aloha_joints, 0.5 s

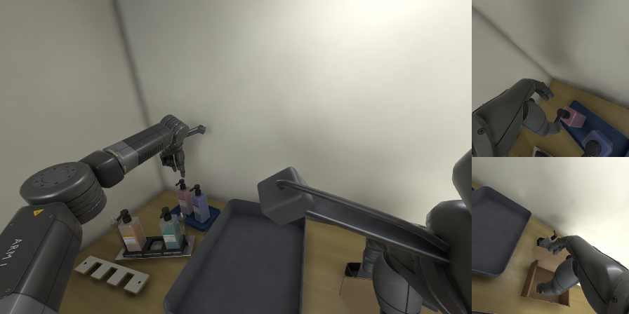R joints 143 24 -82 126 -79 99 -71, 335 -37 1058, 0 1 -100, 99 -13 0, 75, tips 15 2 125, 24 91 125, 6 91 126, -10 40 66, -21 39 60. L joints 120 48 -105 51 68 -81 64, 648 545 969, 0 0 -100, -48 -87 0, 56, tips 15 -11 125, 23 -82 126, 6 -82 126, -10 -40 66, -21 -39 60. Torso joints 176. Base. Head 25 14. Camera 170 42 1293, 82 41 -40, 42 -90 -7
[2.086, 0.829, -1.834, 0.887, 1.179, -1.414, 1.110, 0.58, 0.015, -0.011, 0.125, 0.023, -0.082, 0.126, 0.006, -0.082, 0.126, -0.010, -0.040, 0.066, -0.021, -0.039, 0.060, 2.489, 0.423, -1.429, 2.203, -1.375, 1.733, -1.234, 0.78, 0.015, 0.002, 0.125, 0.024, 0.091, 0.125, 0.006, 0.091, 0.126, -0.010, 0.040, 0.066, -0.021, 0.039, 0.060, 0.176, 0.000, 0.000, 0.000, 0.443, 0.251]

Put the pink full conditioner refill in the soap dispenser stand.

[2.022, 0.866, -1.830, 0.962, 1.152, -1.375, 1.183, 0.38, 0.015, -0.020, 0.125, 0.023, -0.072, 0.126, 0.006, -0.070, 0.126, -0.010, -0.040, 0.066, -0.021, -0.039, 0.060, 2.489, 0.424, -1.429, 2.204, -1.375, 1.733, -1.234, 0.78, 0.015, 0.001, 0.125, 0.024, 0.091, 0.125, 0.006, 0.092, 0.126, -0.010, 0.040, 0.065, -0.021, 0.039, 0.059, 0.176, 0.000, 0.000, 0.001, 0.440, 0.251]
